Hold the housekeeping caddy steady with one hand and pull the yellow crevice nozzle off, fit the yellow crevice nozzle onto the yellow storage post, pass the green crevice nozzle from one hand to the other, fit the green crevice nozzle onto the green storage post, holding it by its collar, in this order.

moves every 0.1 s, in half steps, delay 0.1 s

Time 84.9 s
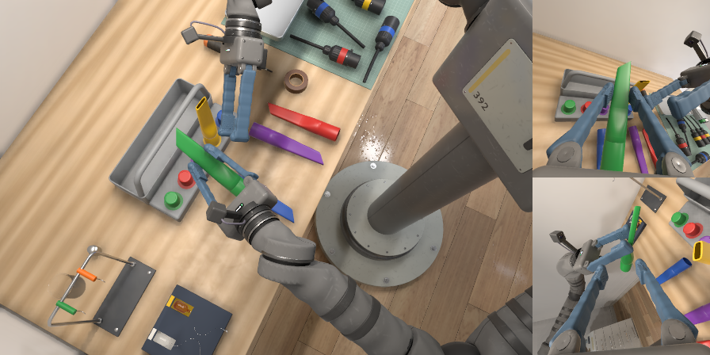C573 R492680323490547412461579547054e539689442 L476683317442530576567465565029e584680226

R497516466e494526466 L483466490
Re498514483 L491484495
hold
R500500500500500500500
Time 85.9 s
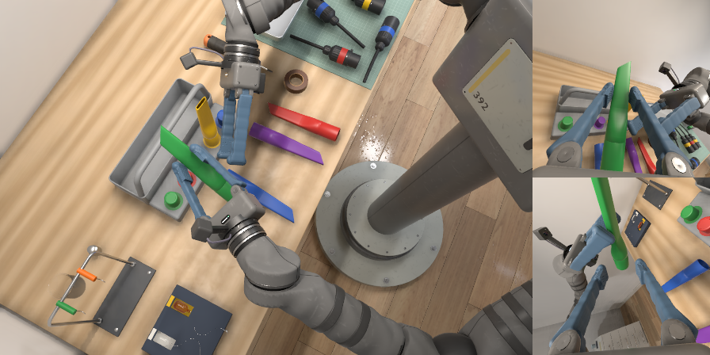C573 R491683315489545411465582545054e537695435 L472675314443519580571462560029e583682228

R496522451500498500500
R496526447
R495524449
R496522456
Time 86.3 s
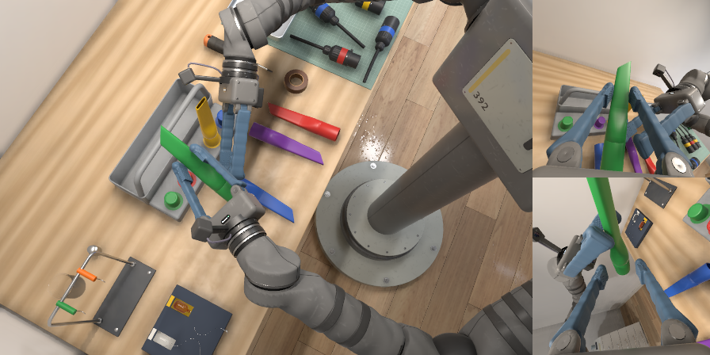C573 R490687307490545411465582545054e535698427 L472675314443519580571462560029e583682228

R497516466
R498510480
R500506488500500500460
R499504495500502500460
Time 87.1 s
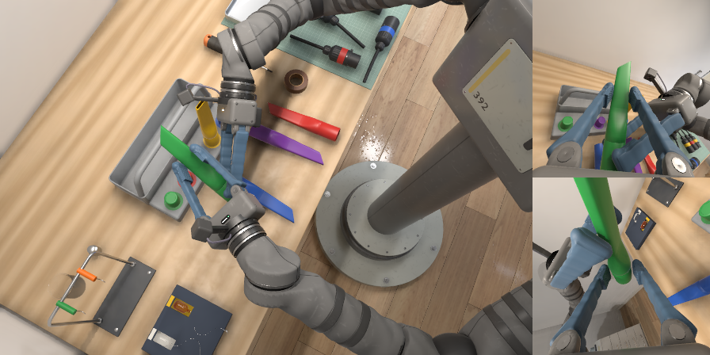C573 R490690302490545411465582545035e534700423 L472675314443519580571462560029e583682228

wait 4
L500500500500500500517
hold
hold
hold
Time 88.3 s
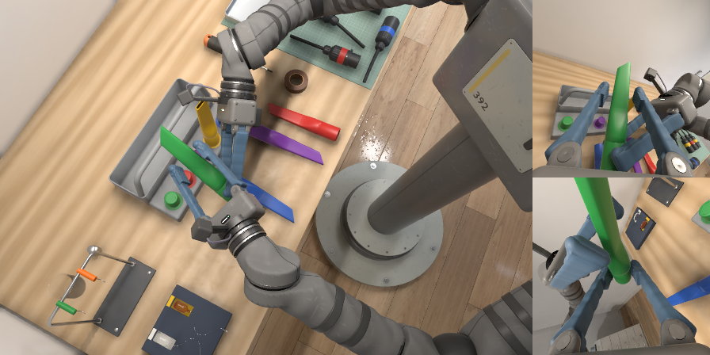C573 R490690302490545411465582545034e534701423 L472675314443519580571462560046e583682228

R495514513511504513500 L517494475
R492524521517504519500 L529490462
R487532527523506528500 L538488448
R482538531527508532500 L544486440
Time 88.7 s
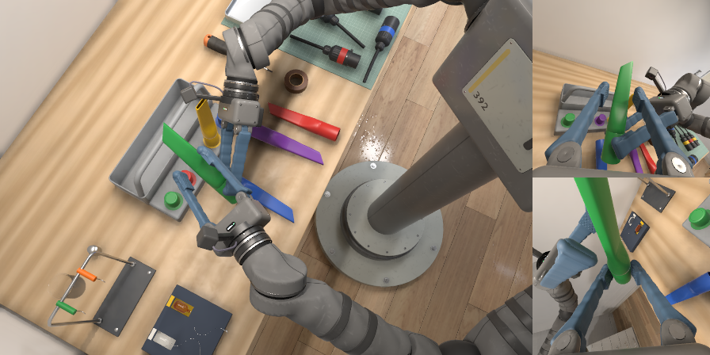C573 R488693304483550415458575552034e535700424 L476674309443519580571462560046e587682224

R475540531530510536500 L541488443
R468544530532510537500e505502503 L535488453
R460542528532510540500e504508493 L523492469
R452544523532510540500
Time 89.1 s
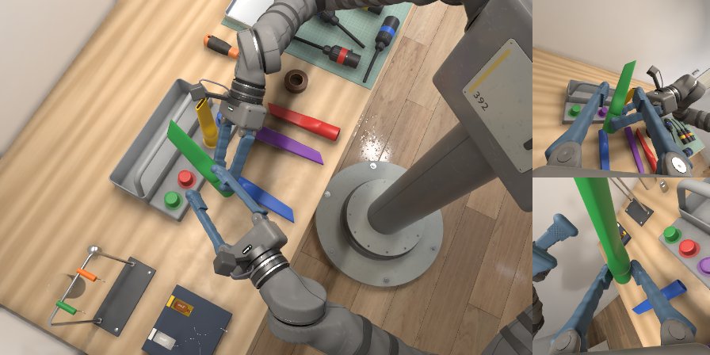C573 R484700309468559426448555566034e535700425 L481672301443519580571462560046e593681217

R443542515532510540500 L506498494
R431542506533512538500
R418540498533512538500
R406540491533512538500e487518439
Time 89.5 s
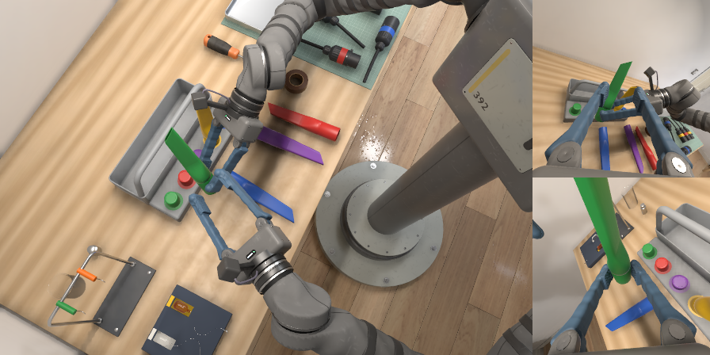C573 R475706311453562437443533575034e535702422 L482672300443519580571462560046e594681217

R403542487530510536500e490520438
R407546485526510534500
R423544485522508529500
R444540488516506521500
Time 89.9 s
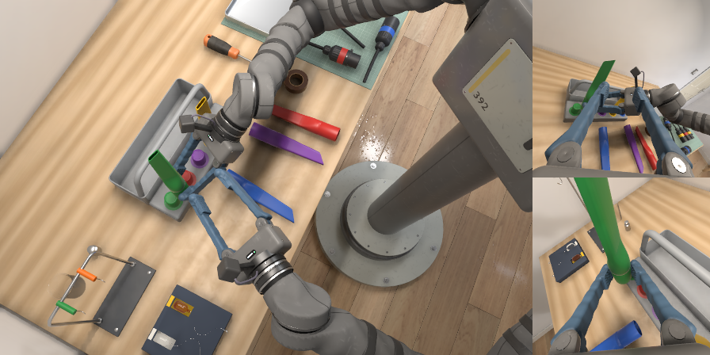C573 R458714309437561452444507582034e532705411 L482672300443519580571462560046e594681217

R467530492511502513500
R483518497
hold
hold
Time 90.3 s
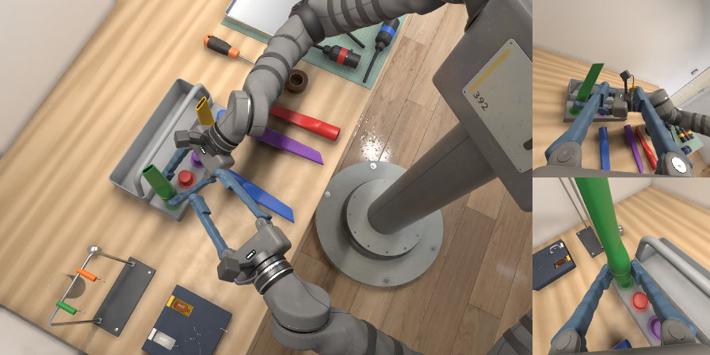C573 R454717308433559455444500583034e532705409 L482672300443519580571462560046e594681217

hold
hold
R500504500
R500508500
R500514500
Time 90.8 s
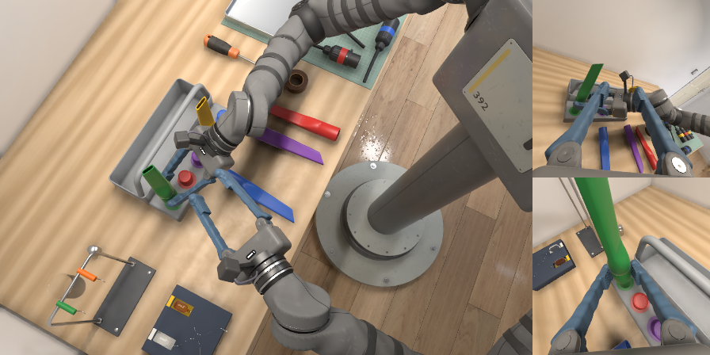C573 R454718308433559455444500583034e532705409 L482672300443519580571462560046e594681217

R500518500
R500520500
R500520500
R500516500
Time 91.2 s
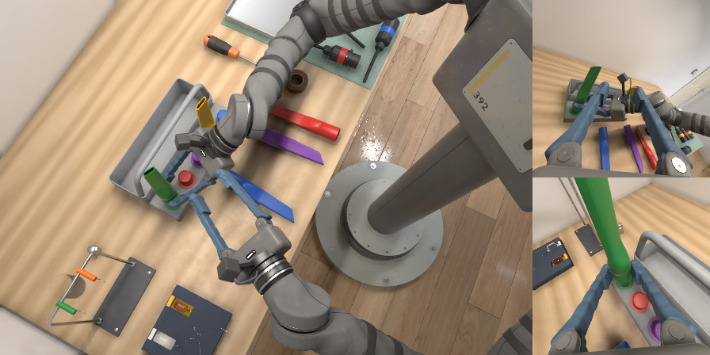C573 R454721308433559455444500583034e533706409 L482672300443519580571462560046e594681217

hold
hold
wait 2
R500508500
R500518500
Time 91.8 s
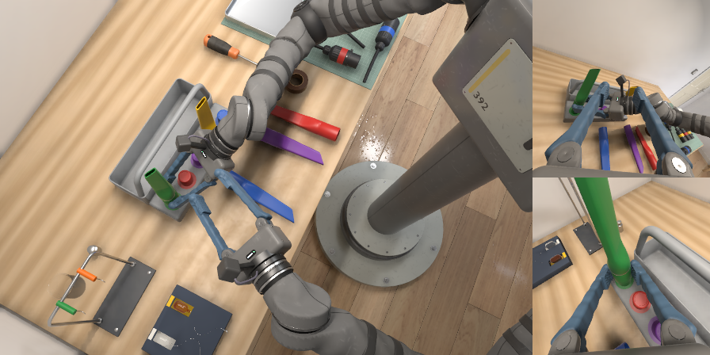C573 R454722308433559455444500583034e534706409 L482672300443519580571462560046e594681217

R500532500
R501542498
R501546498e518516501
R503542499
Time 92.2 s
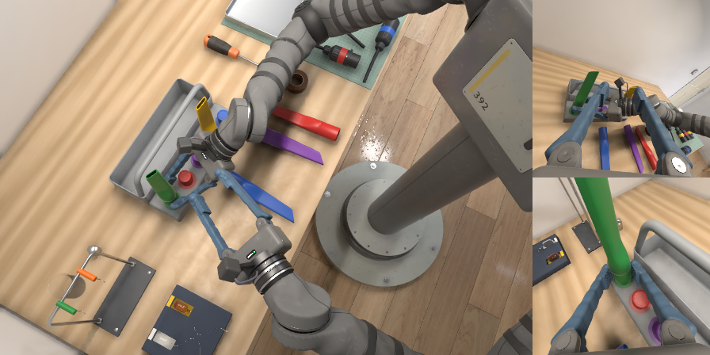C573 R454725308433559455444500583034e534707410 L482671300443519580571462560046e594681217

R501540498
R501522498
R500510500
R501500498
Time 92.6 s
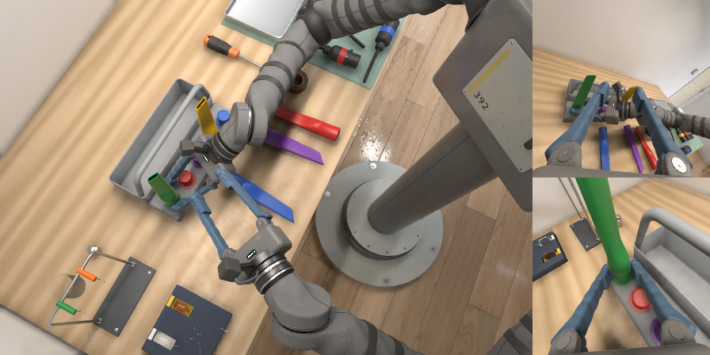C573 R454729308432558455444500583034e536709410 L482671300443519580571462560046e594681217

R501494498
R501490498
hold
R500488500
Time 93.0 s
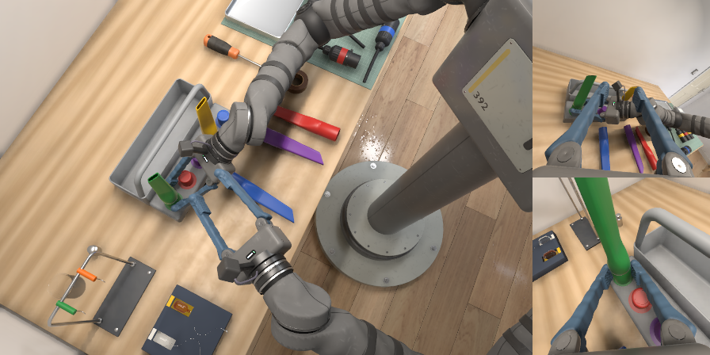C573 R454728307433559455444500583034e535708409 L482672300443519580571462560046e594681217

L500500500
hold
hold
hold
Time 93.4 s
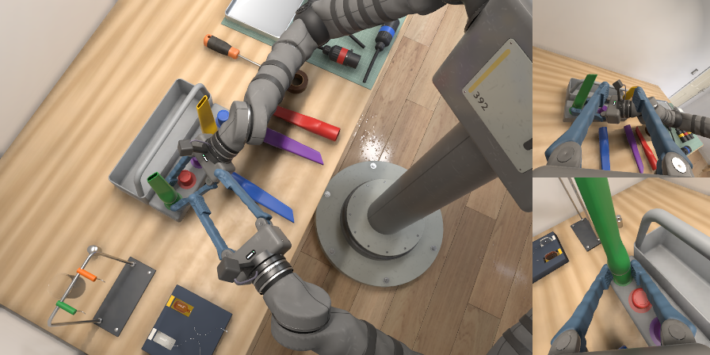C573 R454727308433559455444500583034e535708409 L482672300443519580571462560046e594681217

hold
hold
R500498500500500500500
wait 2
R500486500
R500474500
R499458502
R497448501500500500500
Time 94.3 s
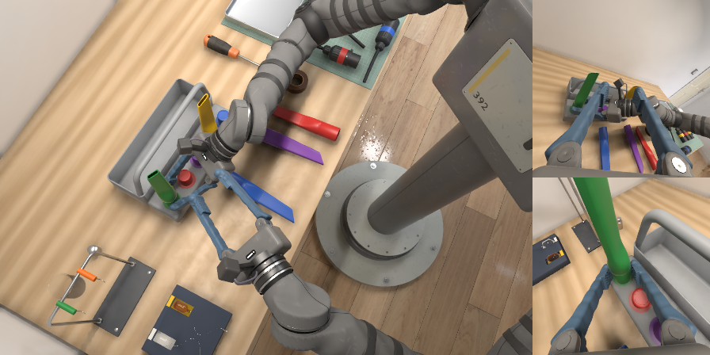C573 R454724308433559455444500583034e534707409 L482672300443519580571462560046e594681217

R497448501
R495456501501500503500
R497472501
R497484501
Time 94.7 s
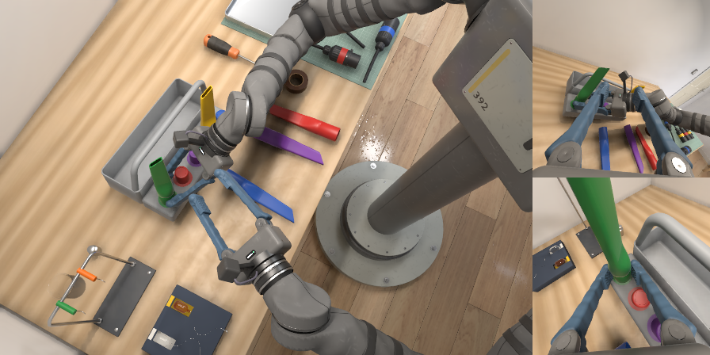C573 R453717308433558454445501583034e532705409 L482672300443519580571462560046e594681217

hold
hold
hold
R498500499505500496500e496500486
R498504499510500492500
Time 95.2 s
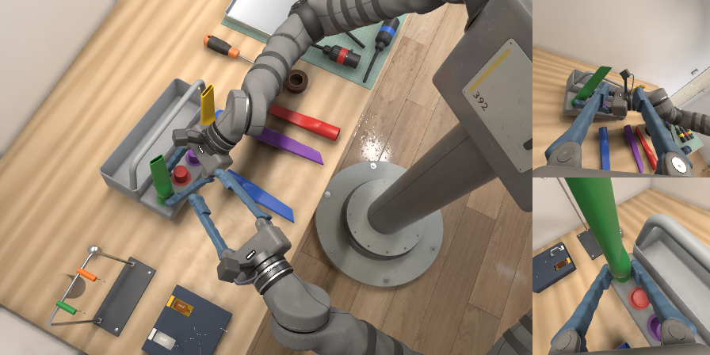C573 R453717308432558454444501583034e532705409 L482672300443519580571462560046e594681217

R497506498512500488500
R497508498514500488500
R497508498514500488500
R498508499513500489500
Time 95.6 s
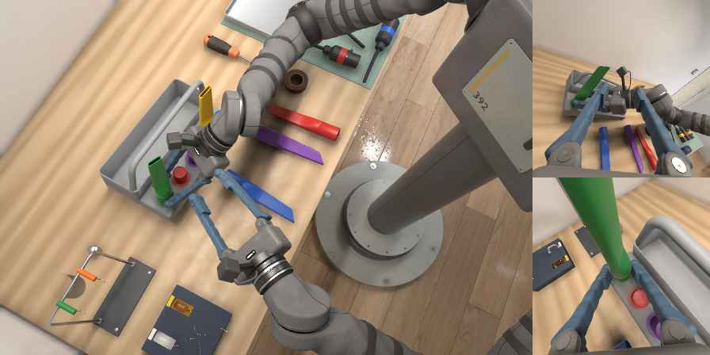C573 R452718307436565458445500583034e529704405 L482672300443519580571462560046e594681217

R499510497510500492500
R500516500
R500518500
R502520501
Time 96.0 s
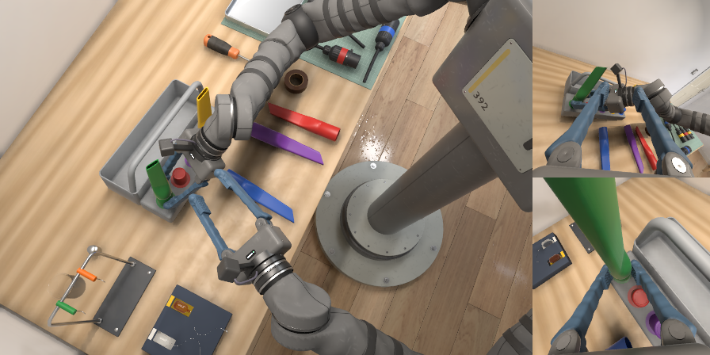C573 R452720307439569461445499583034e528703403 L482672300443519580571462560046e594681217

R502514501502500501500
hold
hold
hold
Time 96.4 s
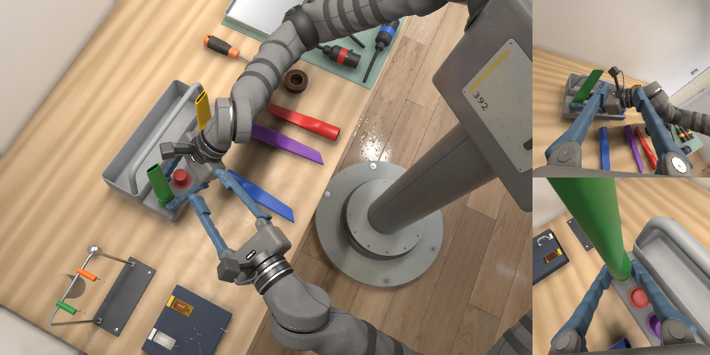C573 R452722307440570461444498583034e528703403 L482672300443519580571462560046e594681217

hold
R500508500503500499500
R501518498504500498500
R501530498506500494500
R502538497508500491500
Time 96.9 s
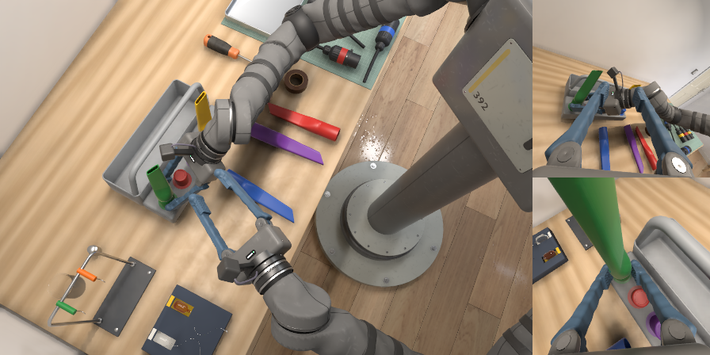C573 R452724307441571462444497583034e528703402 L482672300443519580571462560046e594681217

R503538499510500492500
R504532498507500492500
R504520498
hold
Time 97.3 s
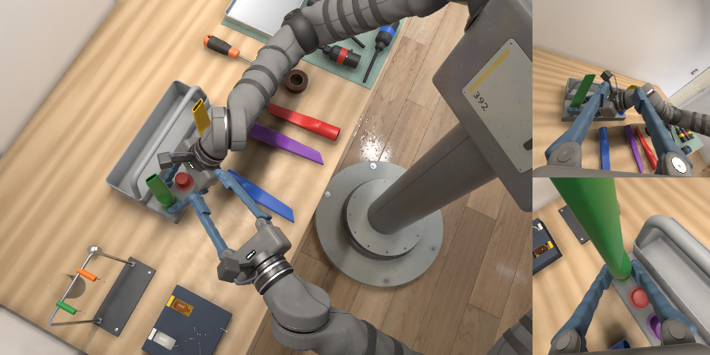C573 R452729307443575465444496583034e527703400 L482672300443519580571462560046e594681217

R503508499
R503500499
R503494499
R503488499501500498500e500500493
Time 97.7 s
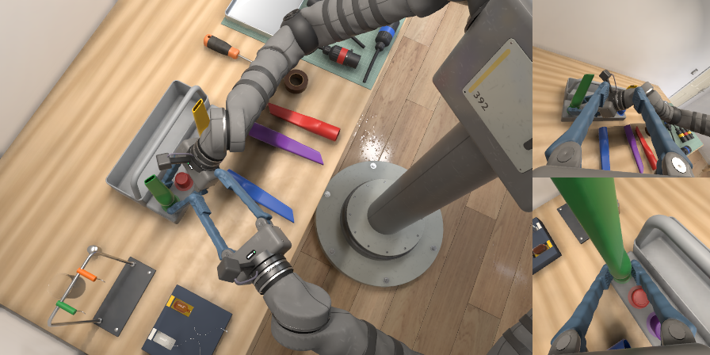C573 R452729307444575466444496583034e527703400 L482672300443519580571462560046e594681217

hold
hold
hold
hold
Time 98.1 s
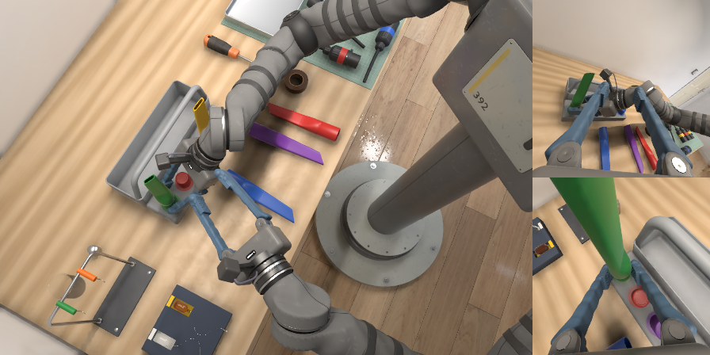C573 R453728306444576466444496583034e527703399 L482672300443519580571462560046e594681217

hold
R500502500
R500506500500500500511
R500508500
hold
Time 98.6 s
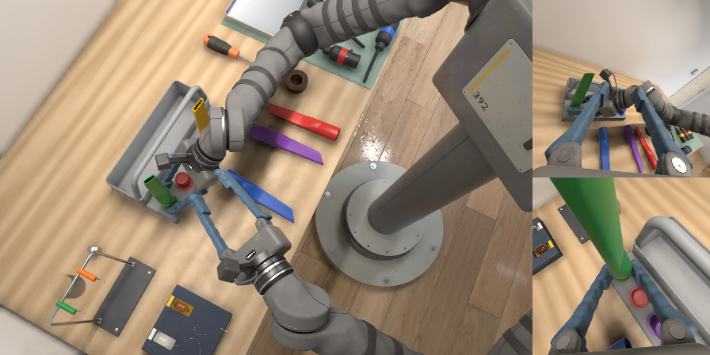C573 R452728306444576466444496583034e527703399 L482672300443519580571462560046e594681217

R502502501
hold
hold
R502500501
R503492502
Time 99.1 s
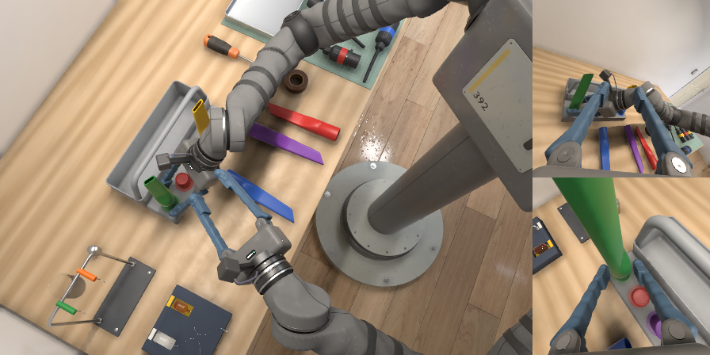C573 R453728306444576466444496583046e527703399 L482672300443519580571462560046e594681217

R509482505
R517462510
R527446513
R542428515
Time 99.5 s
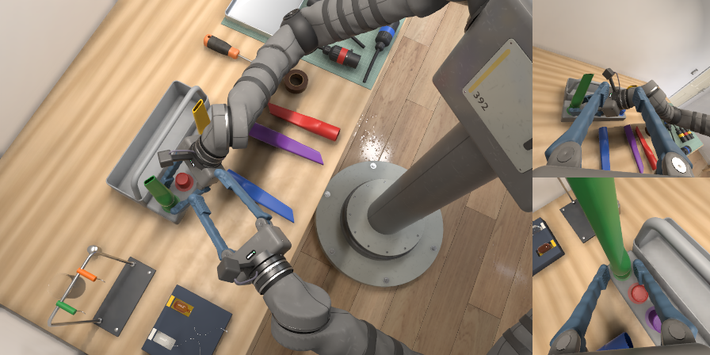C573 R455724308444576466444496583046e527702401 L482672300443519580571462560046e594681217

R557418517
R574412520e494492510
R585412522501500498530
R587416521
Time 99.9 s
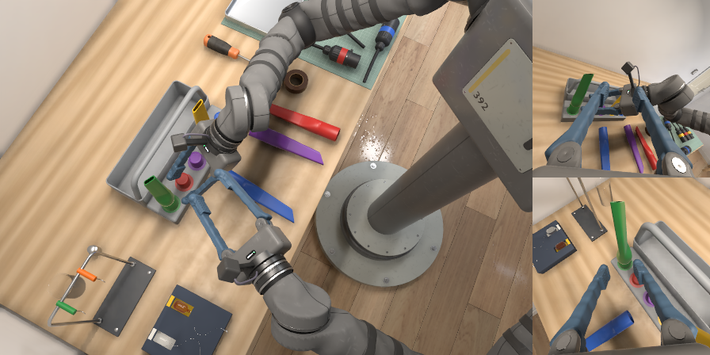C573 R466710311444576466444497583046e526701403 L482672300443519580571462560046e594681217

R582424518
R566440513502500501500
R549456511
R529476506e494494494
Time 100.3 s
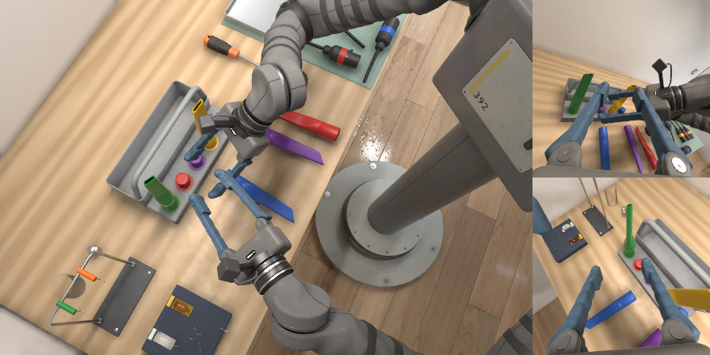C573 R477699313444575466444496583076e524698404 L482672300443519580571462560046e594681217

R514488504501500498500
hold
hold
hold
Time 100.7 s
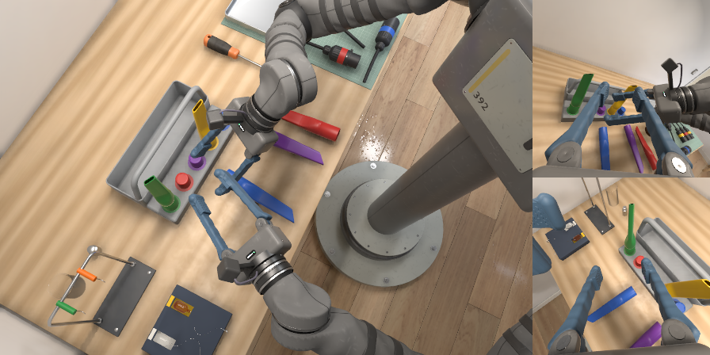C573 R479698314444576466444496583076e524698403 L482672300443519580571462560046e594681217

hold
hold
hold
R500502500
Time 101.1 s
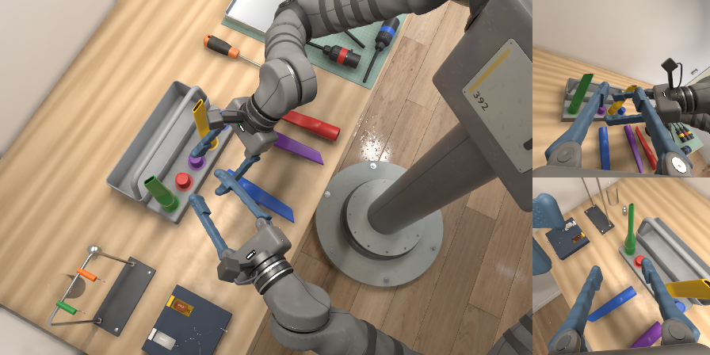C573 R479698314444576466444496583076e524698403 L482672300443519580571462560046e594681217

hold
hold
hold
hold
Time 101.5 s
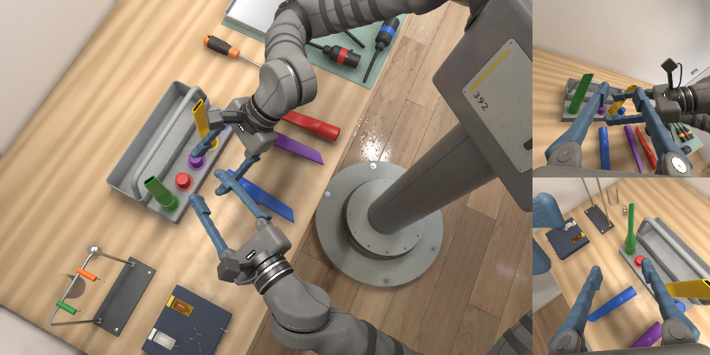C573 R479698314444576466444496583076e524698403 L482672300443519580571462560046e594681217

done
